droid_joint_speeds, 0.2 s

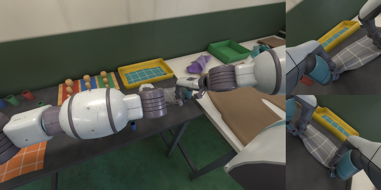R joints 74 103 -73 139 32 -41 70, 478 -431 22, 3 1 -100, 100 -3 3, 6, tips 21 41 154, 30 65 156, 6 69 155. L joints 101 7 -95 118 22 -92 89, 539 -264 27, 15 -7 -99, -93 34 -17, 0, tips 24 -45 153, 29 -63 155, 7 -54 151. Torso joints 383. Head -32 49. Camera 219 -41 531, 56 -35 -75, -52 -85 0

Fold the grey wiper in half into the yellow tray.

[0.00, -0.01, 0.01, -0.01, 0.02, -0.01, -0.01, 1.00, 0.001, -0.020, -0.003, 0.000, 0.000, 0.000, 0.000, -0.014, 0.001, 0.00, 0.00, 0.00, 0.00, 0.00, 0.00, 0.00, 1.00, 0.000, 0.000, 0.000, 0.000, 0.000, 0.000, 0.000, 0.000, 0.000, 0.000, 0.00, 0.00]
